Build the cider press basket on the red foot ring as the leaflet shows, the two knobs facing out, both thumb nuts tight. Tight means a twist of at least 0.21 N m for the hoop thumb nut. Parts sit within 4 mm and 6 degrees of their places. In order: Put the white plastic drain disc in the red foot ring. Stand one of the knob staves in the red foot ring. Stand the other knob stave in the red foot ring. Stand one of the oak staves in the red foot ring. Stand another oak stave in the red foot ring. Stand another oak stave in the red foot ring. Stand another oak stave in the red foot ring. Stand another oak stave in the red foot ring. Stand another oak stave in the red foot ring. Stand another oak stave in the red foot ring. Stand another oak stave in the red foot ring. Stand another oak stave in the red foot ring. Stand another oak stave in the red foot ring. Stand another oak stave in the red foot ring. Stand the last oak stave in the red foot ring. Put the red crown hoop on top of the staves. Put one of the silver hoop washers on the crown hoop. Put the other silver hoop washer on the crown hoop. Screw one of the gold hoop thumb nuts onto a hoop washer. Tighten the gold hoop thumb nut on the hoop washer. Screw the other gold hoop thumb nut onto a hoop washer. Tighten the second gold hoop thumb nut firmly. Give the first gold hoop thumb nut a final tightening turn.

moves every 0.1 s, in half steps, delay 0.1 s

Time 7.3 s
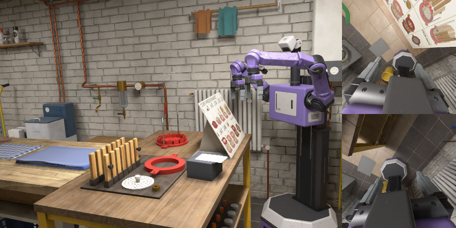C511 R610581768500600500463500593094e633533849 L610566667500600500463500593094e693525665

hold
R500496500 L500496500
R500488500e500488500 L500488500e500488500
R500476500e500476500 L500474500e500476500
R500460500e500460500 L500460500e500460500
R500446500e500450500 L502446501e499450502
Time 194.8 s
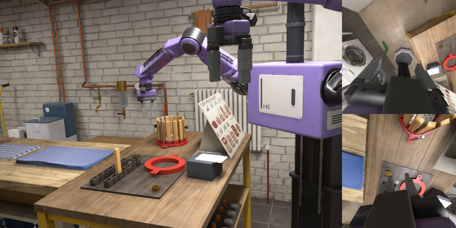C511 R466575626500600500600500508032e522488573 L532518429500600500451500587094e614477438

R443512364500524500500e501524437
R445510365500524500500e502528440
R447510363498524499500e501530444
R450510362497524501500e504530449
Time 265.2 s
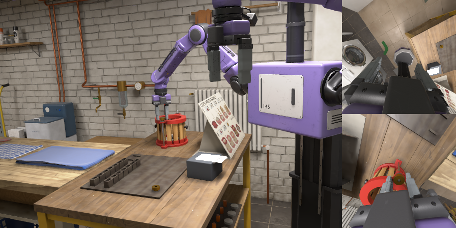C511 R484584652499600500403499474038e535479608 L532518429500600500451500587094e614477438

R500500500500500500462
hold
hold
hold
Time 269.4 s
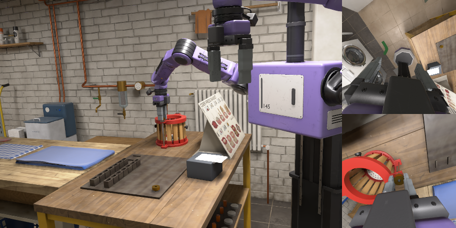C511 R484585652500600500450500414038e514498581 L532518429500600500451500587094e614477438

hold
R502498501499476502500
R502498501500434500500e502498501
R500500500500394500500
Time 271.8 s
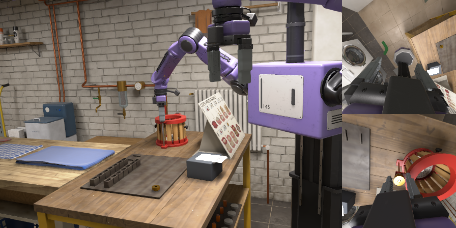C511 R484585653499600500489500599038e523486592 L532518429500600500451500587094e614477438

R500500500501354498500
R500500500502356501500
R500498500502356501500e530480539
R500498500500356500500
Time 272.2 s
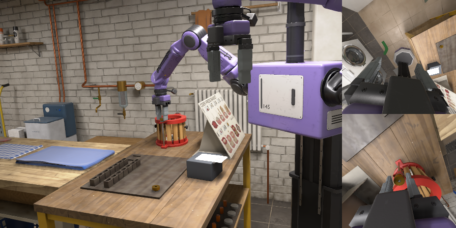C511 R484585652500600500422500563038e527483598 L532518429500600500451500587094e614477438

R500498500500354500500
R500500500500378500500
R500500500500420500500e518494523
hold
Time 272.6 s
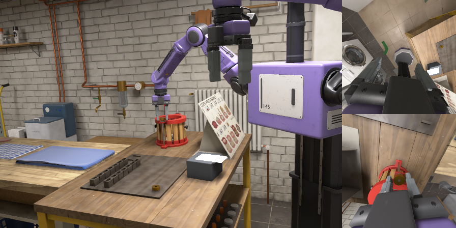C511 R484585652500600500400500491038e533480605 L532518429500600500451500587094e614477438

hold
hold
hold
R502500501500500500462
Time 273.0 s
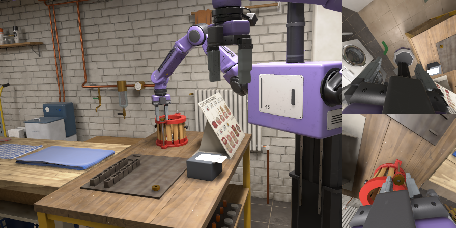C511 R484585652500600500403500474038e533480606 L532518429500600500451500587094e614477438

hold
hold
hold
R500500500500524500500
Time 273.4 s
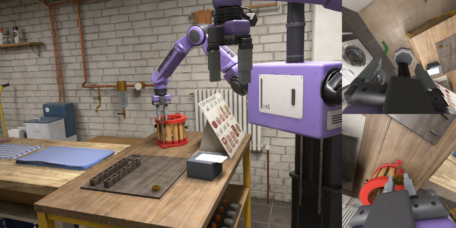C511 R484585652500600500403500474027e533480606 L532518429500600500451500587094e614477438

R500500500500566500500
R500500500500606500500
R500500500500630500500
R500500500500640500500e465518453
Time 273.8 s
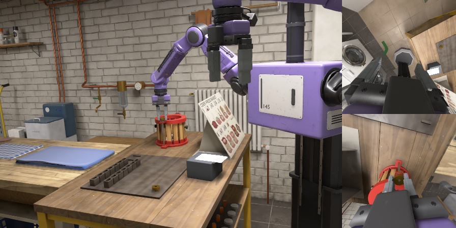C511 R484585652500600500400500509027e532480604 L532518429500600500451500587094e614477438

R500500500500644500500
R500500500500644500500
R500500500500644500500
R500500500500644500500e470524461
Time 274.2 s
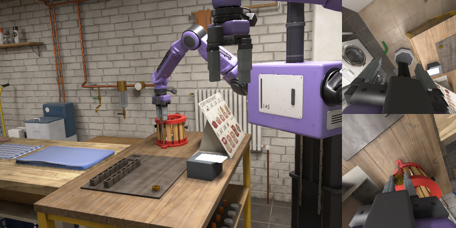C511 R484585652500600500435500576027e527483597 L532518429500600500451500587094e614477438

R500500500500644500500
R500500500500646500500
R500500500500646500500e477524467
R501500498500646500500
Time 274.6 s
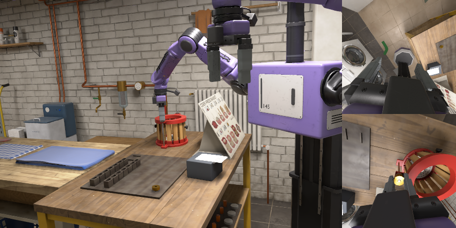C511 R484585653500600500508500600027e523486591 L532518429500600500451500587094e614477438

R501500498500644500500
R501500498500644500500e483524476
R501500498499644502500
R501500498499644502500
